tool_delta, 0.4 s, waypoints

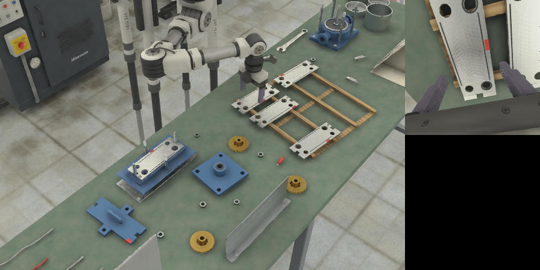R 162 1224 1447, -1 100 -1, 64 -1 -77, 86. Base. Camera 1280, -2 71 71, 100 2 0

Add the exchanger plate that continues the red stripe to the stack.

R500501525501501501500 B500500500
